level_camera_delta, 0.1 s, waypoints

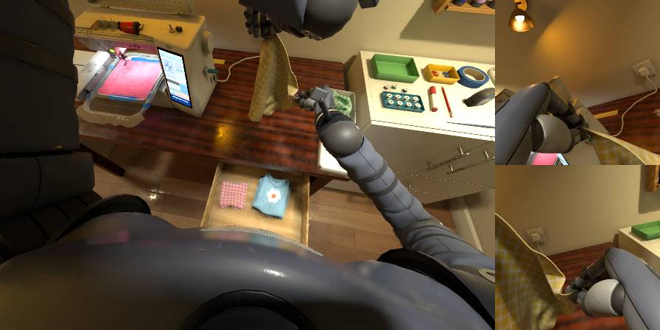R 154 384 396, -50 63 60, 62 -22 75, 0, tips 13 49 123, 23 51 126, 1 51 126, -13 47 122, -27 49 109. L 46 227 446, -16 88 45, 30 48 -83, 0, tips 16 -43 125, 21 -52 126, 6 -47 124, -12 -47 121, -28 -49 109. Base. Camera 802, 0 91 42, 100 0 0

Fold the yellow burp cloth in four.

R505489496496488492501t507532480i496478489m504487493l499501500 L492501496500513500500t504463479i498524489m499509495r500500500l500500500 B501500500
